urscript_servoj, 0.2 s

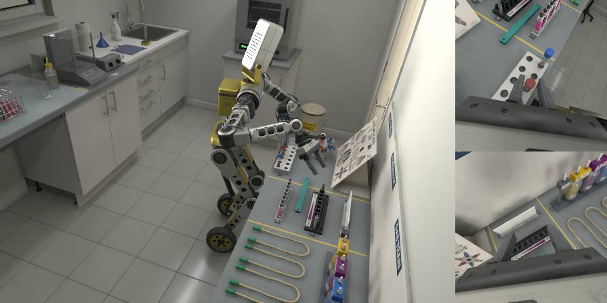R joints 102 100 -86 113 -116 73 44, 419 -546 1050, 61 -35 -71, -50 -87 0, 64. L joints 55 13 -80 126 -138 70 26, 271 -140 892, 14 -67 -73, -98 -20 0, 27. Torso joints 370. Base. Camera 210 -1793 1886, -12 83 -55, 98 19 6
servoj([1.7821, 1.7461, -1.4945, 1.9736, -2.0250, 1.2657, 0.7634]) # right
rq_move(106) # right
servoj([0.9593, 0.2300, -1.4034, 2.1918, -2.4012, 1.2225, 0.4602]) # left
rq_move(193) # left
set_torso([0.370])
set_base([0.000, 0.000, 0.0000])

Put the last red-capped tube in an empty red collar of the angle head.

servoj([0.9602, 0.2317, -1.4021, 2.1901, -2.3984, 1.2205, 0.4574]) # left
rq_move(220) # left
set_base([0.000, 0.000, 0.0002])
